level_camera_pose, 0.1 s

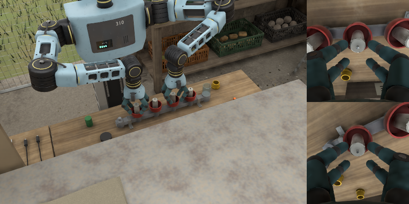R -101 885 855, 0 100 0, 100 0 -5, 30, tips 19 -23 131, 19 23 131, -19 24 131, -19 -23 131. L 64 884 915, 0 100 0, 96 0 29, 31, tips 18 24 131, 19 -24 131, -19 -23 131, -19 23 131. Base. Camera 1783, -2 70 71, 100 3 0
R475721464500600500600500495030t500500500i500500500m500500500r500500500 L516721479500600500596500529031t500500500i500500500m500500500r500500500 B500500500

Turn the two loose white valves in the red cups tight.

hold
